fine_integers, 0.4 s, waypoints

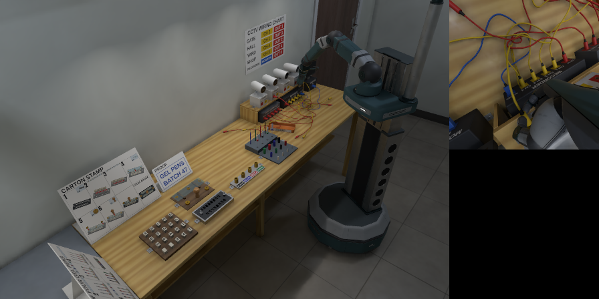R 24 -708 133, -44 -69 -57, 59 25 -77, 1, tips 18 34 106, 19 57 108, 7 43 66. Base. Camera 1322 1300 1243, -25 -77 -59, -94 35 -6
2450,-70841,13276,-12229,-24083,14143,74,1756,3446,10562,1883,5710,10759,670,4329,6634,0,0,0

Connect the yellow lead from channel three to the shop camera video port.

2830,-71601,13481,-12229,-24084,14147,0,1956,5046,9762,2217,4091,9753,670,4429,6434,-4,-1,-3
